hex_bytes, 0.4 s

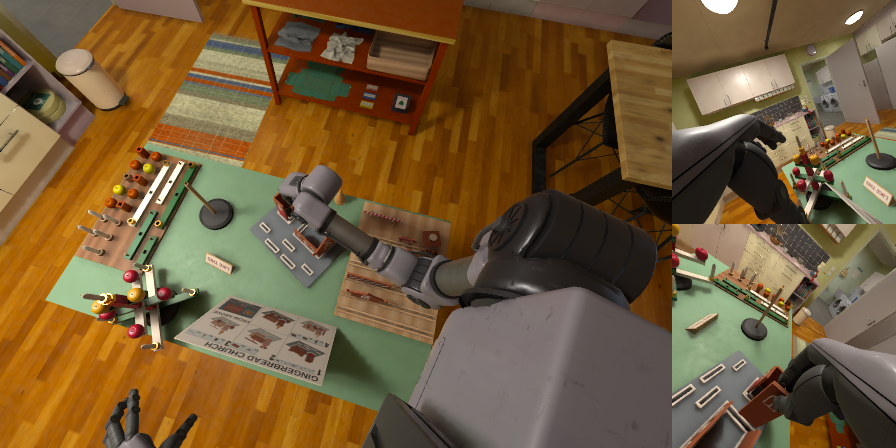R -116 756 358, 5 100 1, -83 3 55, 1, tips 15 39 124, 21 57 125, 5 55 125, -12 43 56, -28 40 51. L -324 607 -137, -28 82 50, 79 49 -37, 96, tips 15 12 123, 26 -105 124, 5 -106 125, -16 -106 122, -40 -102 103. Base. Head -59 69. Camera 1001, 0 93 36, 100 0 0

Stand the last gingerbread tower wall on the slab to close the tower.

7829EBB5971D86B964FFF800800800800800800800800800800800800800800800800800800800800800000800800800800800800800800800800800800800800800800800800800800
